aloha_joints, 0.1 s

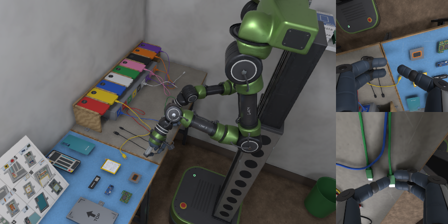R joints -41 -16 106 -8 -49 -163, 350 12 6, 0 8 -100, -88 -47 -4, 7, tips 0 -12 128, 12 12 131, -12 12 131. L joints 12 -26 133 -33 -81 -123, 327 332 122, 8 1 -100, 34 94 3, 18, tips 0 18 129, 12 -17 131, -12 -17 131. Torso joints 749. Base. Camera 83 1015 1063, 21 -70 -68, -93 -36 9
[0.204, -0.449, 2.321, -0.579, -1.410, -2.143, 0.15, 0.000, 0.018, 0.129, 0.012, -0.017, 0.131, -0.012, -0.017, 0.131, -0.720, -0.277, 1.859, -0.131, -0.854, -2.845, 0.05, 0.000, -0.012, 0.128, 0.012, 0.012, 0.131, -0.012, 0.012, 0.131, 0.749, 0.000, 0.000, 0.000]

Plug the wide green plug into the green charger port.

[0.204, -0.449, 2.321, -0.579, -1.410, -2.143, 0.15, 0.000, 0.018, 0.129, 0.012, -0.017, 0.131, -0.012, -0.018, 0.131, -0.699, -0.269, 1.930, -0.177, -0.943, -2.776, 0.00, 0.000, 0.004, 0.117, 0.012, -0.001, 0.123, -0.012, -0.002, 0.122, 0.749, 0.000, 0.000, 0.000]
